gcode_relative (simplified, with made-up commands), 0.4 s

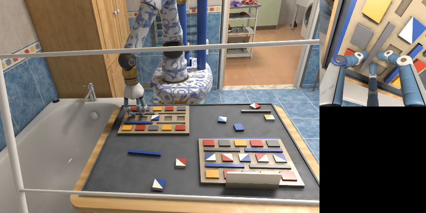R 377 -150 38, -2 3 -100, 100 2 -2, 23, tips 0 -21 147, 16 10 146, -16 10 146. Base. Camera 1232 100 593, -84 -14 -52, -12 99 -8

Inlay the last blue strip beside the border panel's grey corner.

G91 G1 X1.1 Y0.3 Z8.9 A0.0 B0.0 C0.0 S38.3
M100 (index) 9.7 4.7 1.0
M100 (middle) -9.7 4.7 1.0
